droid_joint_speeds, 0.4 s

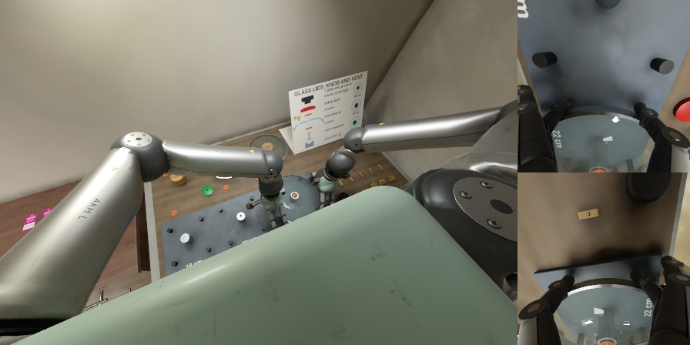R joints 80 82 -121 123 -52 -19 -51, 305 -376 43, 1 8 -100, -99 10 0, 84, tips 0 -54 145, 23 87 141, 0 47 147, -23 89 140. L joints 78 -16 -114 87 -65 -12 11, 322 -171 41, 0 -8 -100, 100 -4 1, 89, tips 0 55 145, 23 -100 132, 0 -51 147, -23 -97 134. Torso joints 819. Base. Camera 115 -28 732, 47 -19 -86, -38 -92 0

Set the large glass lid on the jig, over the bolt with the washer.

[0.00, 0.03, 0.00, -0.02, 0.00, 0.02, -0.04, 0.41, 0.000, -0.008, 0.000, 0.000, -0.015, 0.007, 0.000, 0.013, 0.000, 0.000, -0.010, 0.007, 0.01, 0.04, 0.00, 0.05, 0.00, -0.01, 0.00, 0.31, 0.000, 0.000, 0.000, 0.000, 0.000, 0.000, 0.000, 0.000, 0.000, 0.000, 0.000, 0.000, 0.000, 0.000, 0.000, 0.000]
